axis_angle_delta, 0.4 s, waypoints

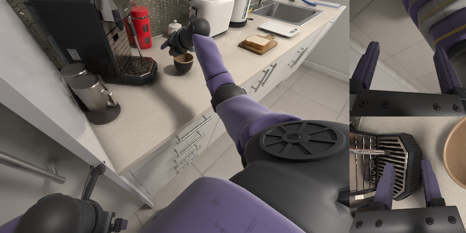R 530 -381 115, 80 3 -59, -43 -65 -62, 32. L 199 68 -17, 0 0 -100, -67 -74 0, 68. Camera 99 -50 380, 47 -40 -79, -65 -76 0

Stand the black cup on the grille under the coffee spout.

right position: -2.1 -1.2 -0.2; rotation: -0.78 0.13 0.62 25.0
left position: 0.0 0.0 0.0
